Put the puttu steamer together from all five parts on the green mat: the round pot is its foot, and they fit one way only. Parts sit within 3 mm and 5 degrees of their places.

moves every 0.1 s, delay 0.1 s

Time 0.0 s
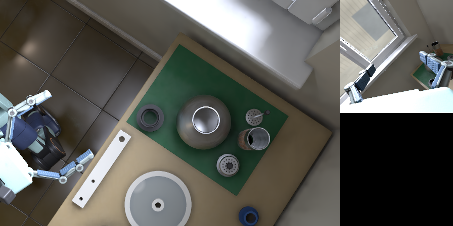C585 R453723259581513557548541423138e324681256

hold
B501502504
B504508515
B507516528
B510523541
B512528550
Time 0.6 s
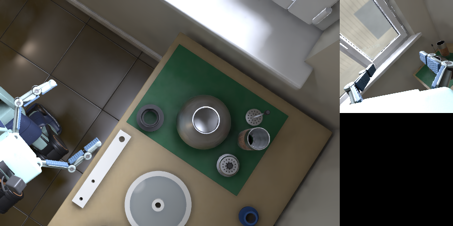C585 R459723270576513563554541427138e330681256

B514532557
B514532558
B514531557
B513528552
B510524543
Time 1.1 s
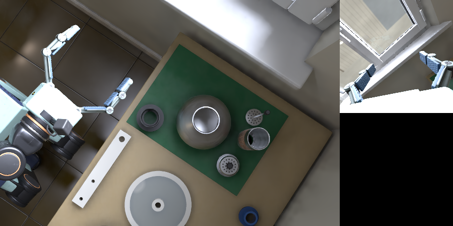C585 R471723300561513578568541440138e348681260

B507517530
B504508516
hold
hold
hold
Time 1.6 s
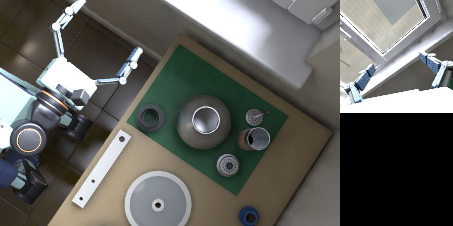C585 R473722309556513582572541444138e353681262

hold
hold
R501505497499501500500
R502512494498501501495
R504522488496503501500
R505532483493505502485
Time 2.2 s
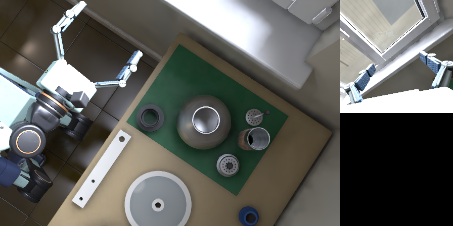C585 R473725308557514581571541443138e353680262

R506540480489507503500
R507544479487509505482
R507544478486510506500
R506542479486510506481
R506540480486510507500
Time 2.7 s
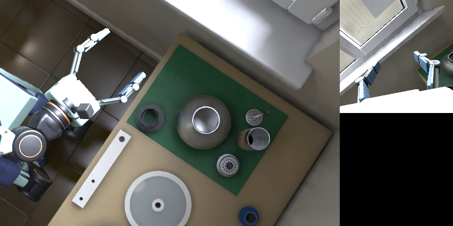C585 R477746297566533568559532426110e355680262

R506539481486511508485
R505538482487511508500
R505538482487510509491
R505538482488510510500
R505539483489511510500
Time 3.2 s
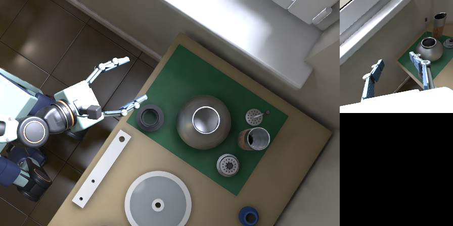C585 R480770285569560541538518409084e360679263

R505540483489510510500
R505540483489510511500
R504531486492508508500
R502523490495505505500
R501520492497504505500
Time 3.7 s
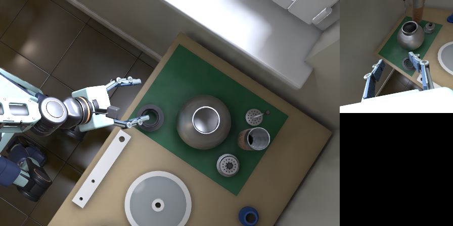C585 R482789277563576519520507402084e371679262

R502519493497504505500
R502520492497504505500
R502523492497504505500
R503527491496504505500
R503526491496504505500
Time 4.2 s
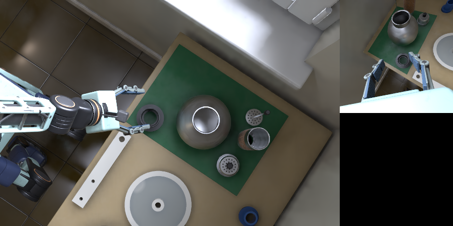C585 R483802272556583510512503401084e386680260

R501520493497503504500
R501512495498502502500
R500505496
R500501499
hold
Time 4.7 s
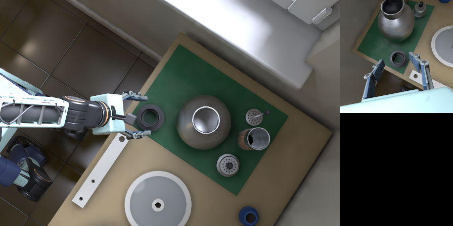C585 R484809270552585504509500400084e392681264

hold
R501504500
R502510500
R504518500
R505524500501501500500
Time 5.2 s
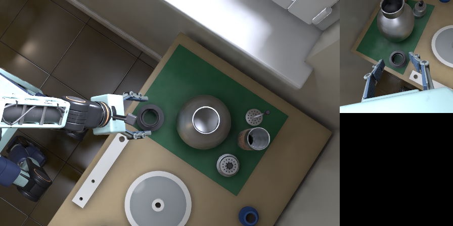C585 R485812270552585504509500400084e397683262

R506523501
R505519501
R504514501
R503510500
R501506500
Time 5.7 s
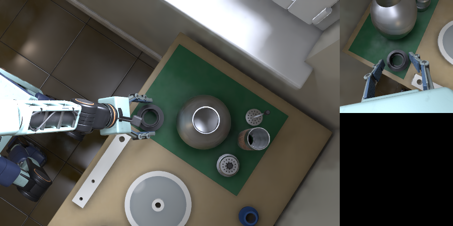C585 R487823270552585504508500400084e407687259

hold
hold
R500499500500500500463
hold
hold
